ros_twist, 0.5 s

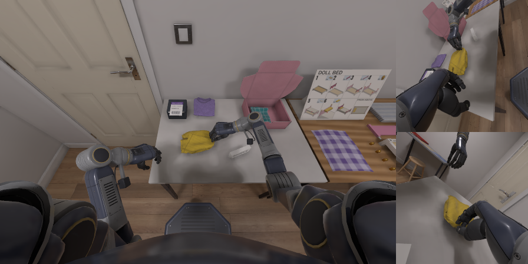R 494 -91 831, 0 37 -93, 0 93 37, 0, tips 15 41 124, 24 54 126, 6 53 125, -10 42 59, -21 41 53. L 320 199 912, 0 0 -100, -64 77 0, 30, tips 15 -24 124, 21 -69 125, 4 -70 125, -13 -69 121, -28 -72 110. Base. Head 0 56. Camera 104 0 1487, 56 0 -83, 0 -100 0

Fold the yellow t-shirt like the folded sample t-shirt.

right_twist: {linear: {x: -0.001, y: -0.050, z: -0.035}, angular: {x: 0.01, y: 0.00, z: 0.00}}
right_gripper: {position: 0.000}
right_thumb: {thumb_x: 0.000, thumb_y: 0.000, thumb_z: 0.000}
right_index: {index_x: 0.000, index_y: 0.000, index_z: 0.000}
right_middle: {middle_x: 0.000, middle_y: 0.000, middle_z: 0.000}
right_ring: {ring_x: 0.000, ring_y: 0.000, ring_z: 0.000}
right_little: {little_x: 0.000, little_y: 0.000, little_z: 0.000}
left_twist: {linear: {x: 0.000, y: 0.000, z: 0.000}, angular: {x: 0.00, y: 0.00, z: 0.00}}
left_gripper: {position: 0.030}
left_thumb: {thumb_x: 0.000, thumb_y: 0.000, thumb_z: 0.000}
left_index: {index_x: 0.000, index_y: 0.000, index_z: 0.000}
left_middle: {middle_x: 0.000, middle_y: 0.000, middle_z: 0.000}
left_ring: {ring_x: 0.000, ring_y: 0.000, ring_z: 0.000}
left_little: {little_x: 0.000, little_y: 0.000, little_z: 0.000}
cmd_vel: {linear: {x: 0.000, y: 0.000}, angular: {z: 0.000}}
head: {pan: 0.00, tilt: 0.00}
